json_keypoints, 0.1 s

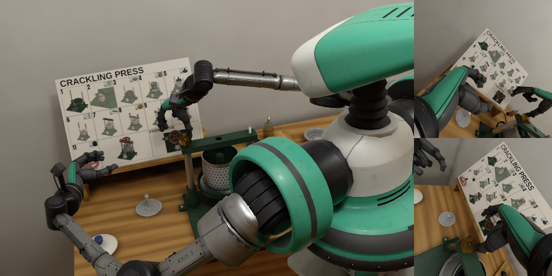R 587 108 260, 0 0 -100, 93 36 0, 75, tips 7 7 125, 24 96 125, 6 96 126, -10 40 66, -21 39 60. L 590 329 250, 16 -98 -14, -99 -17 0, 53, tips 14 -13 125, 23 -80 126, 6 -81 126, -10 -40 66, -21 -39 60. Base. Camera -429 589 977, 72 -41 -56, -54 -84 -7
{"right": {"points": [586.7, 107.8, 380.3, 542.9, 91.0, 260.1, 631.4, 124.8, 260.5], "thumb": [7.3, 6.6, 124.9], "index": [24.1, 96.4, 125.4], "middle": [6.2, 96.2, 125.7], "ring": [-9.9, 40.4, 66.0], "little": [-21.0, 39.0, 59.6]}, "left": {"points": [570.5, 446.0, 267.4, 554.4, 322.9, 250.3, 626.0, 334.9, 250.3], "thumb": [14.4, -12.8, 124.6], "index": [23.5, -80.2, 125.9], "middle": [6.4, -80.6, 125.7], "ring": [-9.8, -40.4, 66.2], "little": [-21.0, -38.7, 59.7]}, "base": [0.0, 0.0, 0.000]}

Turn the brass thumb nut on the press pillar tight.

{"right": {"points": [573.2, 116.2, 379.8, 521.8, 96.3, 259.8, 624.7, 136.0, 259.9], "thumb": [10.4, -9.7, 122.3], "index": [24.1, 96.6, 125.4], "middle": [6.1, 96.3, 125.7], "ring": [-9.8, 40.2, 65.3], "little": [-20.7, 38.9, 59.6]}, "left": {"points": [569.4, 446.7, 267.9, 553.2, 323.5, 250.8, 625.2, 335.6, 250.9], "thumb": [14.5, -12.9, 124.6], "index": [23.5, -80.4, 125.9], "ring": [-9.9, -40.6, 65.8], "little": [-20.7, -38.6, 59.7]}}
